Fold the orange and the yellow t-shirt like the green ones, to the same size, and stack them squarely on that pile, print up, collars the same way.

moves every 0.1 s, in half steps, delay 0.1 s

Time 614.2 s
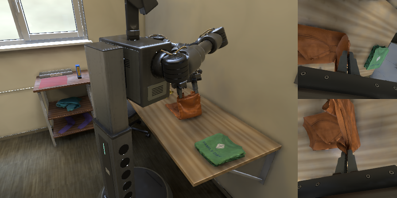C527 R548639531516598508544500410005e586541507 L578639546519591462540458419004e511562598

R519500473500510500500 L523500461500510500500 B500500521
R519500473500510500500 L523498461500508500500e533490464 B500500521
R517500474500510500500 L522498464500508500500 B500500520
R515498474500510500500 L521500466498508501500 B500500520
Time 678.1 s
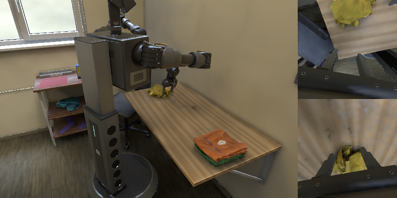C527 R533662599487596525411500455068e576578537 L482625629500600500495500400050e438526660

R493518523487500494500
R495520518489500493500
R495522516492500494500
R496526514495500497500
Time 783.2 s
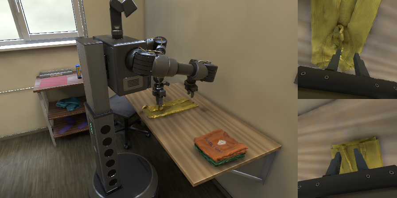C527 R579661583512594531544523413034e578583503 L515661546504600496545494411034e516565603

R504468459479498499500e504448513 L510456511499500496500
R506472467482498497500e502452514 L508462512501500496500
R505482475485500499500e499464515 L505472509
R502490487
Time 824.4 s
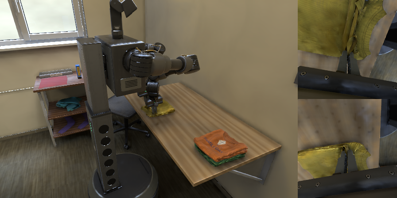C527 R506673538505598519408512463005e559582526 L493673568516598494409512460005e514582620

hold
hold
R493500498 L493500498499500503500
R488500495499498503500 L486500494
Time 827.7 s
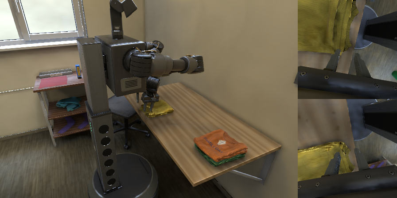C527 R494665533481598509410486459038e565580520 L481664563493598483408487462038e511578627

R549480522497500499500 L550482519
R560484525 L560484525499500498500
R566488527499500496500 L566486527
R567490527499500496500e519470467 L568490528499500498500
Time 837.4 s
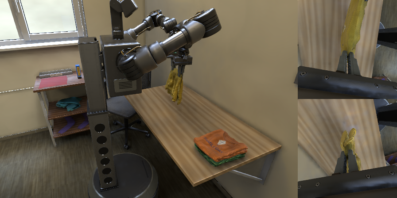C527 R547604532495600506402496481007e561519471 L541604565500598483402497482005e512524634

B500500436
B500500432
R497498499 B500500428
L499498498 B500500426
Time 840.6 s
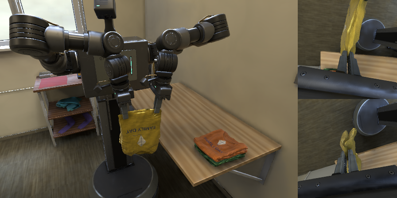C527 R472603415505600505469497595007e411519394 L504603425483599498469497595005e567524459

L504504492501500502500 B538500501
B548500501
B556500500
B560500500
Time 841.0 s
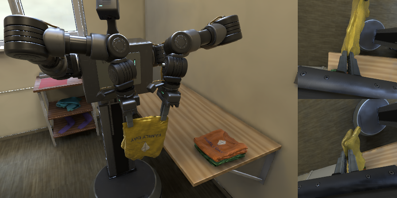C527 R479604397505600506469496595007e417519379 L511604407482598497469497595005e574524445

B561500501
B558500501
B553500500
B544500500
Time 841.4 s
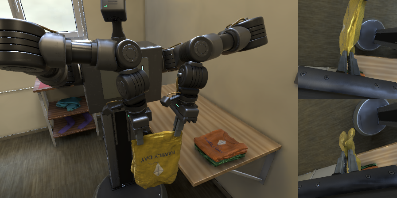C527 R490604373505600506469496595007e427519355 L522604383482598498469497595005e584524421

B533500500
B521500500
B508500501
B501500506
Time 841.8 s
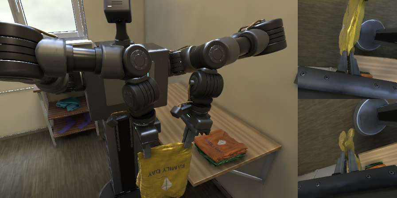C527 R495604361505600506469496595007e433519340 L527604371482598498469496595005e590524407

B499500514
B499500524
R504500499 B500500533
L504502501 B500500541
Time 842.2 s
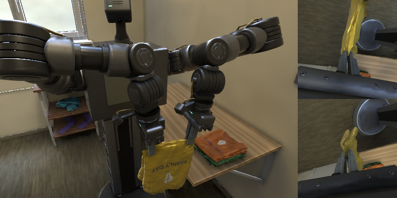C527 R501604364505600506462496593007e441519338 L532604376483598496463497593005e593524415

R503500501 B500500549
R501500504498500501500 L501498504 B500500556
B500500563
B500500568
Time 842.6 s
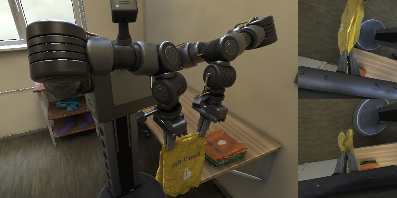C527 R517604371504600506447497585007e463519337 L546604389484598493448497585005e599524438

B500500572
B500500575
R500498500500498500500 L501500502500498500500 B500500578
R499498503 B500500579
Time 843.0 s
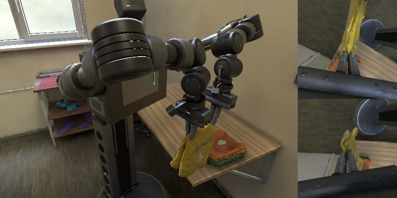C527 R535604384502600507432497573007e485519338 L559604406485598490432497573005e602524461

B500500580
B500500578
B500500577
B500500574
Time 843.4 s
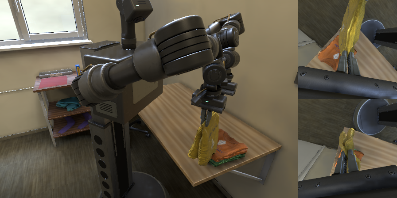C527 R553604406500600507414497551007e521519350 L571604434488598486414497551005e596524502

B500500570
B500500565
B500500559
B500500552
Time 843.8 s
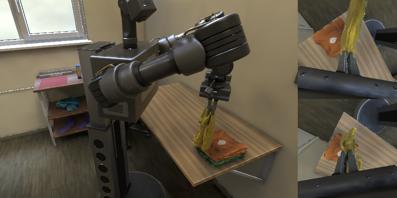C527 R562604423499600507406497535007e538519360 L574604454491598484406497535005e588524523

B500500544
R499498496 L499498496 B500500536
B500500527
B500500518
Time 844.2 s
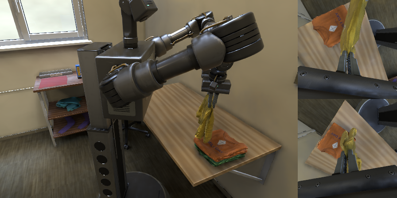C527 R567603436498600507402497522007e553519373 L574604469493598483403497522005e577524541

L499500498 B500500510
R499500496 L499500498
hold
R499500498
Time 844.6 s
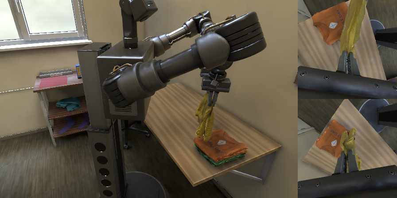C527 R567603438498600507402497520007e555519374 L574604471493598483402497520005e575524543

hold
hold
hold
hold
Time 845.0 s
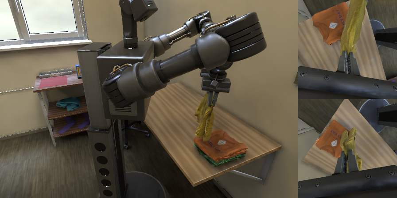C527 R567604438498600507402497520007e555519374 L574604470493598483402497520005e575524543

hold
hold
hold
hold
hold
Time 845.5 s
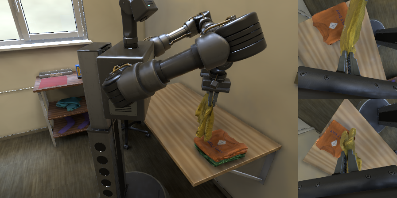C527 R567604438498600507402497520007e555519374 L574604470493598483402497520005e575524543

hold
hold
hold
hold
hold
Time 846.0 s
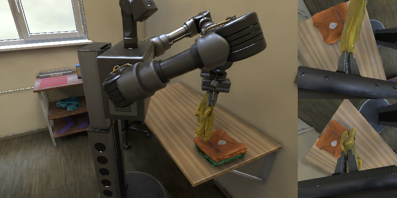C527 R567604438498600507402497520007e555519374 L574604470493598483402497520005e575524543

hold
R504498501 L503498501
R511494501502498499500 L507494502
R517490501501496497500 L511490503499496498500
R523488501499494498500 L513488502499492498500
R528488502499490496500 L518488503501490497500
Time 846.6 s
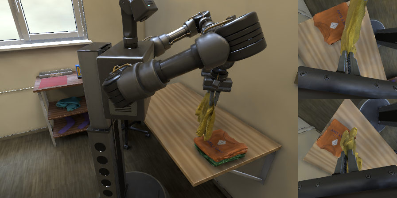C527 R569603438499600508402497519007e555519374 L575603471494598483402497520005e575524543

R534486502499488496500 L523486505501488497500
R541486504501486496500 L527486506499486496500
R547486504501486496500 L529486505498484494500
R554488504500484494500 L533490506500482494500
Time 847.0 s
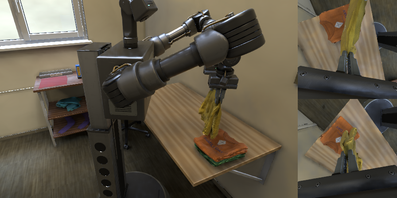C527 R576600438500600507401499511007e554517377 L580600471497598483401499512005e574522544

R558492504498482494500 L537492505501480496500
R562496503500478494500 L539496504501478496500
R566498504500476494500 L541498504500476494500
R571498504500476494500e505498534 L541498504500474494500e494486494
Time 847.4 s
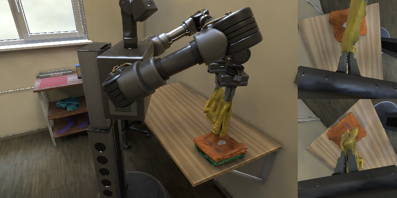C527 R589598439503600507400503497007e556517383 L588598473504598483400503496005e574522545

R571498506500474494500e505498541 L540498502500472494500e490476489
R571498506502474493500 L540498502502472493500e493482485
R570498507502474493500 L540498502502472493500e500494485
R568500508502476493500 L542498501500474494500e502498487
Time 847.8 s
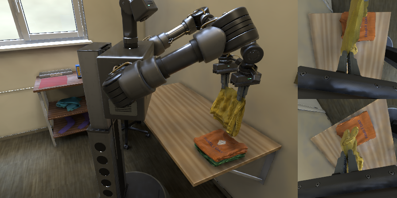C527 R604598441505600509402507479006e557518392 L597598473511598485403507477005e573519542

R566500510502478493500 L541500504501478496500
R559500513500482494500 L538500507503482495500
R553498514502486493500 L535500510502484493500
R547502514502488493500 L533502510502486493500
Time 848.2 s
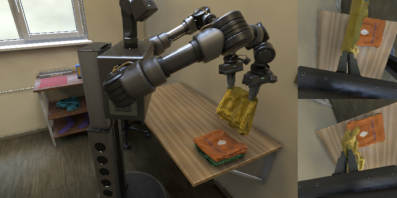C527 R615598443507599510406510467006e558520399 L604598474516598487407510465005e573519540

R542506514502490493500 L531506511503488495500
R538510515502492493500 L530508509503490495500
R536510514502494493500 L528512510503492495500
R529512512503494495500 L524512509503494495500
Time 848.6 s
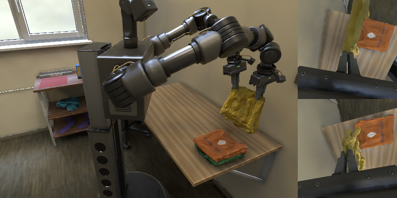C527 R625599446511599513410515460006e560526408 L611599476521597491411515457005e574520538

R525512511 L520512508501494496500
R520510508501496496500 L517512507501496496500
R515510508501498496500 L513510508
R512508505 L510506505501498497500
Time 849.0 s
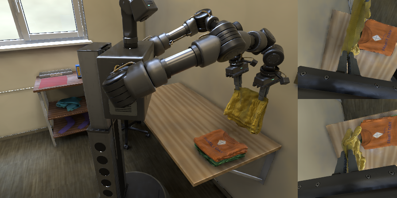C527 R630602448513598514411517458006e561529412 L615602478524597492413518454005e575522538

R509506501 L507504502
R504502501
hold
hold
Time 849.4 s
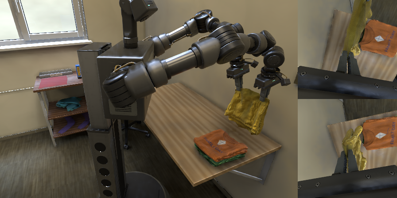C527 R632603449514598514411519458006e561531414 L617603479525597493413519454005e576522538

hold
hold
L500500500
hold
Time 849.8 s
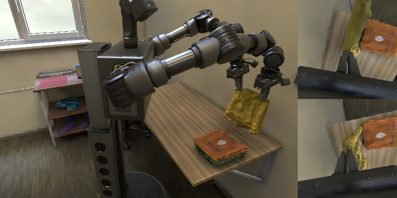C527 R632603449514598514411519458006e561531414 L617603479525597493413519454005e576522538

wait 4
R503504501501500497500 L503504501
R505512503 L505510503
R508520504501498497500 L508520504501498497500
R509524503501498497500 L510526505503498495500
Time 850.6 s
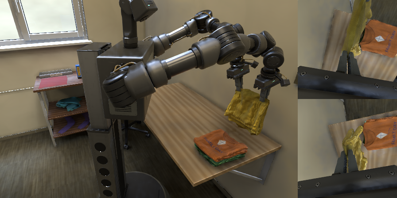C527 R632605449515598515411520458006e562533413 L618604479525597493413519454005e576524538

R509530503503500495500 L509532503
R508536504504500494500 L507536502503500495500
R504542501504500492500 L503540501504498492500
R499542498504500492500 L497544499504498492500
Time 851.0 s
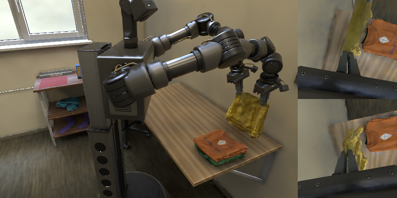C527 R634611450518597517412523458006e563537410 L619611480528596495414523454005e578528537

R492544496504500492500 L492542496504498492500
R487538494504500492500 L487540494504498492500
R480528490502500493500 L480528492502498493500
R472516486502500493500 L473518488502498493500
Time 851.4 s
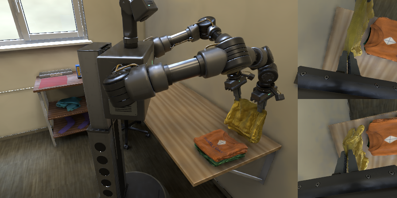C527 R632620449523596519413528459006e565539400 L618620479533594498416528453005e580532534

R463508483503500495500 L463508483
R456506481503500495500e493482439 L455506479503500495500
R455506477 L455506479
R457504478501500497500 L458506480503498497500e498490467
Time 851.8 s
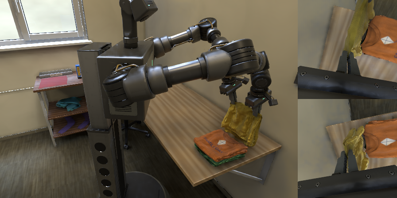C527 R626622446526595520414532460006e565537391 L611622476536593499417531453005e580532531

R460504481 L458506482e498492467
R460504481502500499500 L460504481e496490468
R460506481502500499500 L460504481e493484465
R460508479501498497500 L460508481501500497500e491478459
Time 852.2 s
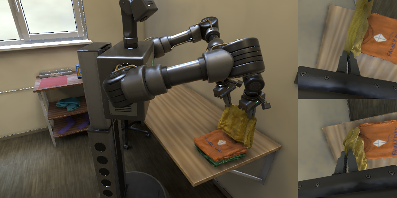C527 R618623442527594520414533461006e563535382 L603623472537593500418533453005e580531525

R460510479 L460510481e490482457
R460512481 L460512481
R462516481 L462516481
R465518482502500499500 L463518483
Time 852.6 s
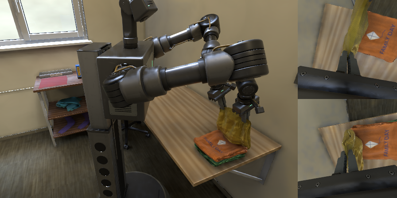C527 R610625438528594521415535460006e561535374 L595625468538592501418534453005e578528516

R465520482501500497500 L463520483
R465522482 L465522482501498497500
R463522483 L464522480
R465524482 L465524482
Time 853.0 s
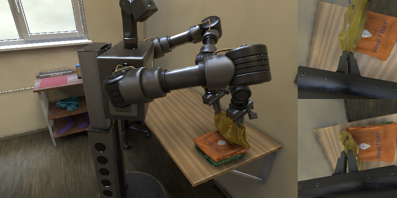C527 R601630433529593522415536461006e560537367 L587630463539592501419535453005e578531506

R467526483e496508482 L465526484e488502451
R467528483 L468528485e482496445
R468530485501500497500 L468528485501500497500e485502446
R467532483 L468530485e491518452
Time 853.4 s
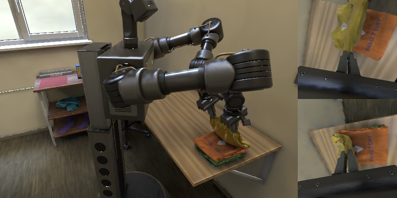C527 R595635430529593522415536461006e559540363 L580635460539592501419535453005e576531496

R470532485 L470534485e492524454
R470532486 L470534485e492528456
R470534486 L470532486
R470532485501500497500 L470532486501500497500
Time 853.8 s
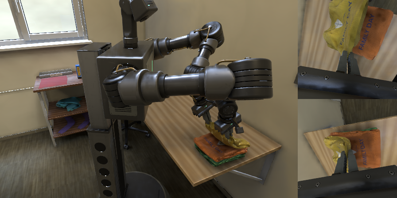C527 R589641427530593522416537461006e559543360 L574641457540592502419536453005e574535489

R470532485 L472532486
R472530486 L472530484
R475530487 L472528486e493538471
R477526488499500498500 L475528489e491538471
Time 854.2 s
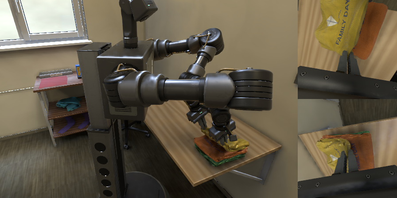C527 R583648424531592523416538461006e559549357 L569648454541591502420537454005e572542481

R478522490 L480524492501498497500e491530473
R482518491501500497500 L483518493e489520474
R487514492 L486514494
R490510495 L490510495
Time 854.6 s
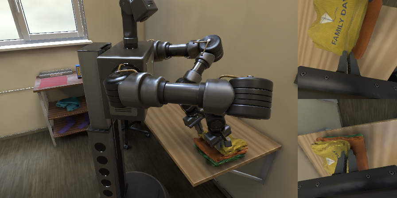C527 R579653422532592523416539462006e558554354 L564653452542591503420538453005e570549474

hold
R498502501 L498500501
L498500501
hold
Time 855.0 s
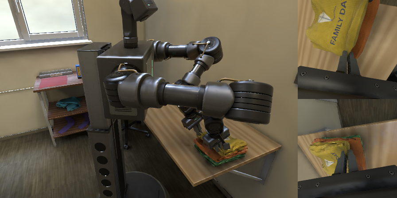C527 R578654421532592523416539462006e558555353 L563654451542591503420538453005e570549474

hold
hold
hold
hold
hold
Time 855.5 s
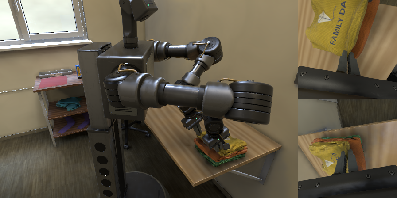C527 R578654421532592523416539462006e558555353 L563654451542591503420538453005e570550473

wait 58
R495500497 L496500499
R491500497 L491502497
R487502494 L486504494
R485504492 L485504492
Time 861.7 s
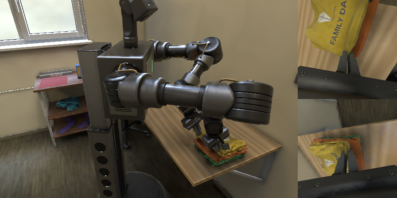C527 R577654421532592523416539462006e558555353 L562654451542591503420538453005e569550472

R485506492 L486504494
R486506494 L486506496e495516491
R489506497 L489506497e501522497
R493506498 L491506499e501520497
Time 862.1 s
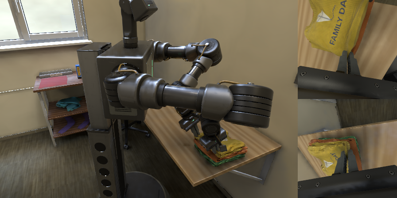C527 R574655419532592523416539462006e557556351 L559655449542591503420538453005e568552470

L497502499
L497502499
hold
hold
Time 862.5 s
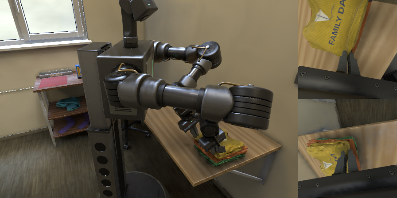C527 R573656419532592523416539462006e557557351 L558656449542591503420538453005e568554470

hold
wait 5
R498500501500500500526 L500500500499500498527
hold
R500498500 L498500501500500500500
